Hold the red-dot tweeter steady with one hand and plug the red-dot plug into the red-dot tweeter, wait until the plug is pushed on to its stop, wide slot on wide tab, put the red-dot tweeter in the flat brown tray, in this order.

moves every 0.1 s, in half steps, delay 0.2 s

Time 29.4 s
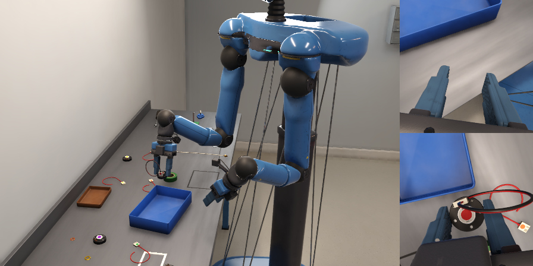C522 R455703637488596475413502549043e521683690 L512700576452582531571516569044e591685610

R377502481504570509500 L511470372458470492500
R379506480501568512500 L512472381458470492500
R379510480497568514500 L511474394460470493500
R380516479496566515500 L509478420463472496500
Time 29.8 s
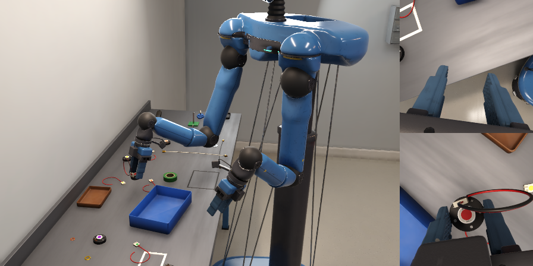C522 R428703633473596488450496586043e506677680 L515694549455589495556533576047e585685603

R384522481494564516500 L508484447472478497500
R395528483492556517500 L504492473482488498500
R411534485492546517500
R435538488495526511500
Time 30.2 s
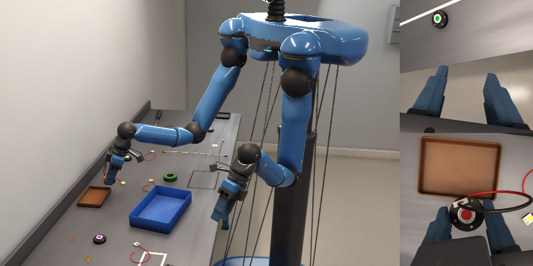C522 R403708628460592501496497600043e492668671 L516691537459587471545547576047e584685603

R460536491498508504500
R482522495
R496508501
hold
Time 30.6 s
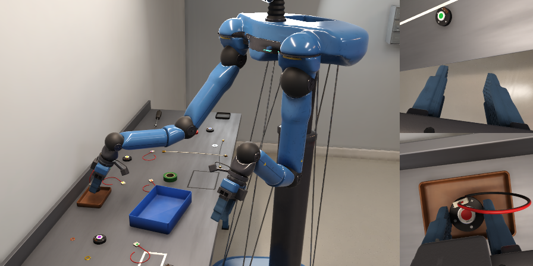C522 R392714626457590504508500600043e485662667 L516691536460586470545548575047e584685603

R503502501
hold
hold
hold
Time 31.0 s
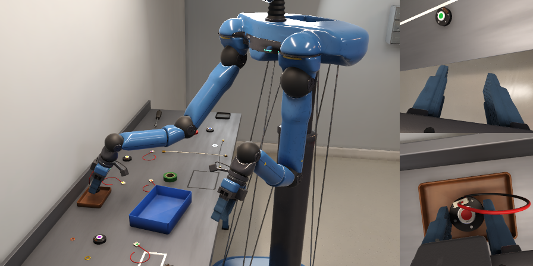C522 R392715626456590504508500600043e485662667 L516691537460586470545548575047e584685603

R502500499
R502500499
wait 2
R498516501
R497530502
R498530501
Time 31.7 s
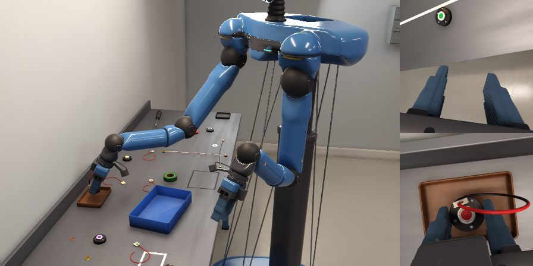C522 R392716626457590504508500600043e485662667 L516691537460586470545548575047e584685603

R500524500
R500518500
R500512500
hold
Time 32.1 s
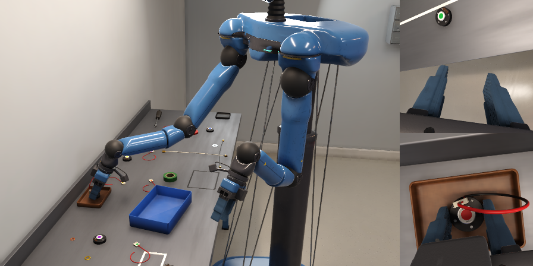C522 R392722626457590504508500600043e485661667 L516691537460586470545548575047e584685603

hold
R500502500500500500514
R500502500500500500512
hold
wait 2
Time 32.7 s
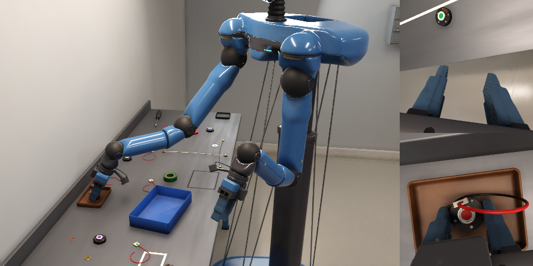C522 R392723626456590504508500600043e485661667 L516691537460586470545548575047e584685603

hold
R503498501
R512490499
R522480497
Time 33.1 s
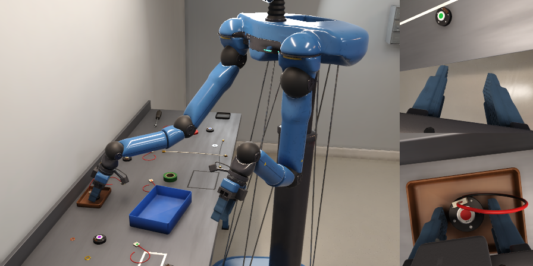C522 R392723626456590504508500600055e485662667 L516691537460586470545548575047e584685603

R534470497
R543456496
R553444496
R555436497
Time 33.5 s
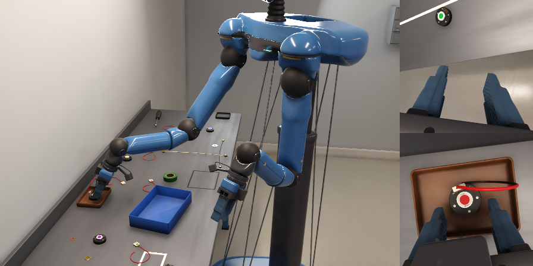C522 R399716626456590503508500600055e491666669 L516691537460586470545548575047e584685603

R555434497
R550438496
R537450497
R525464498
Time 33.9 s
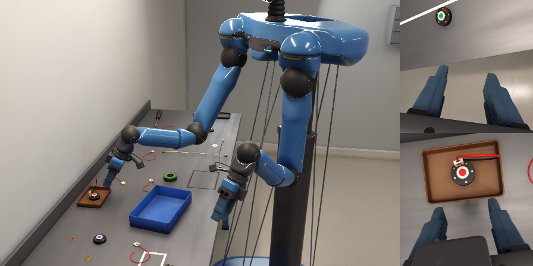C522 R411702625456590503508500600055e498671670 L516691537460586470545548575047e584685603

R512480499
hold
hold
hold
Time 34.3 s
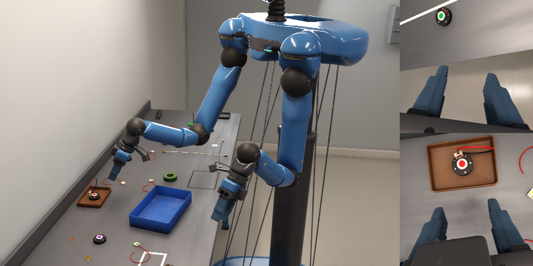C522 R414698625456590504508500600055e499671670 L516691537460586470545548575047e584685603

hold
R500498500
R501496502
hold
R500500500
hold
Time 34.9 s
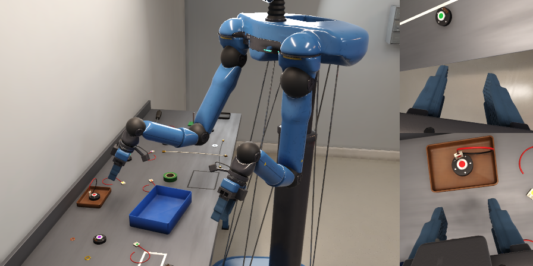C522 R414697625456590504508500600055e499671670 L516691537460586470545548575047e584685603

hold
hold
hold
hold
